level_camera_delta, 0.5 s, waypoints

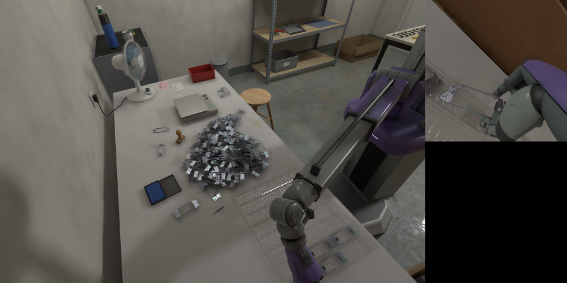R 202 744 195, -4 100 -3, 42 -1 -91, 15, tips 16 23 122, 15 72 123, 7 33 77, -8 29 70, -17 31 62. Base. Camera 819, -6 68 73, 100 9 0

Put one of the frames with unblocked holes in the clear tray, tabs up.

R505530502500500499486t500506499i500493499m500500500r499500498l500500500 B500500500
